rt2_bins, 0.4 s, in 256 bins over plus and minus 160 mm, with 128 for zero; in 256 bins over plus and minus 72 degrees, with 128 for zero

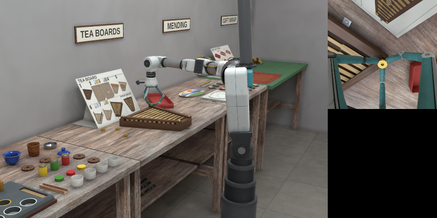R 588 -655 34, -1 0 -100, -20 -98 0, 19, tips 0 -15 165, 15 7 166, -14 8 166. Base. Camera -27 1684 687, 21 -94 -26, -97 -22 1

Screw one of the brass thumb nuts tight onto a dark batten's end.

0 128 128 128 128 127 45 249 128 128 128 128 128 128 128 128 128 128 128 128
